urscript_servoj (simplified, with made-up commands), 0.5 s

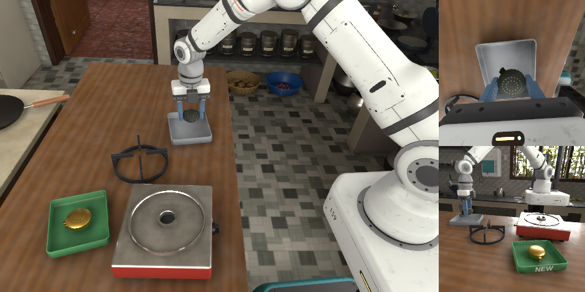R joints 49 51 84 -1 45 36, 468 -474 63, -1 -1 -100, -100 -9 1, 55. Torso joints 566. Base. Camera 503 336 642, -12 -74 -66, -99 12 5
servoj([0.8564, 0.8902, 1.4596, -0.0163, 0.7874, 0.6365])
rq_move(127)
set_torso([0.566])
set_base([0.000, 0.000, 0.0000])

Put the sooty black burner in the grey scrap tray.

servoj([0.8476, 0.9628, 1.4277, -0.0169, 0.7469, 0.6452])
rq_move(149)
set_base([0.000, 0.000, 0.0003])
